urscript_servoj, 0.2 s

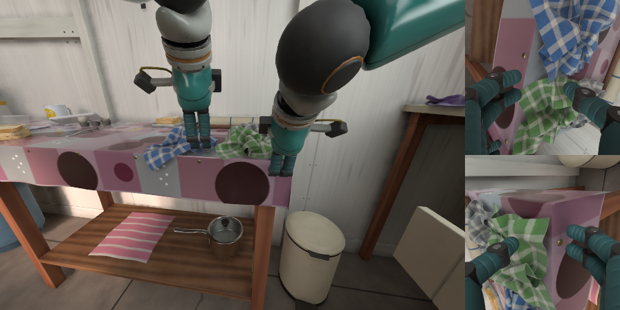R joints 119 43 -101 123 36 -84 -62, 532 -37 817, 74 0 -68, -68 -1 -74, 52, tips 0 -35 145, 12 34 147, -12 34 147. L joints 119 59 -90 131 -125 91 116, 509 130 872, 62 16 -77, 75 19 64, 46, tips 0 32 146, 12 -31 147, -12 -31 147. Torso joints 375. Base. Head 9 20. Camera 186 14 938, 93 14 -35, 15 -99 0
servoj([2.0701, 0.7563, -1.7699, 2.1446, 0.6357, -1.4703, -1.0805]) # right
rq_move(151) # right
set_thumb([0.000, -0.035, 0.145]) # right
set_index([0.012, 0.034, 0.147]) # right
set_middle([-0.012, 0.034, 0.147]) # right
servoj([2.0806, 1.0338, -1.5765, 2.2923, -2.1888, 1.5908, 2.0319]) # left
rq_move(163) # left
set_thumb([0.000, 0.032, 0.146]) # left
set_index([0.012, -0.031, 0.147]) # left
set_middle([-0.012, -0.031, 0.147]) # left
set_torso([0.375])
set_base([0.000, 0.000, 0.0000])
set_head([0.1501, 0.3525])

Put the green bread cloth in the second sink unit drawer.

servoj([2.0662, 0.7540, -1.7722, 2.1421, 0.6309, -1.4697, -1.0788]) # right
rq_move(150) # right
